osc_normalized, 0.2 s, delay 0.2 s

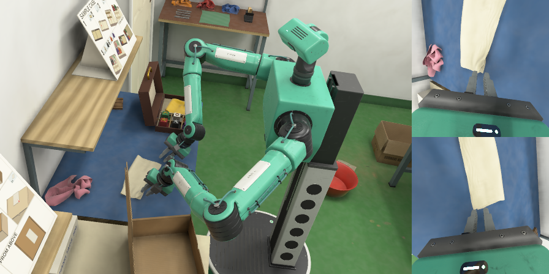R 545 1 829, 58 -1 -81, 80 -19 57, 16. L 584 221 828, 55 -18 -82, -82 10 -57, 16. Base. Camera 417 1350 2007, -3 -79 -61, -99 -6 13

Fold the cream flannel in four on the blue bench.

[-0.004, -0.008, 0.010, -0.004, 0.007, 0.014, 0.71, 0.003, 0.000, 0.005, 0.000, 0.013, 0.021, 0.72, 0.000, 0.000, 0.000]
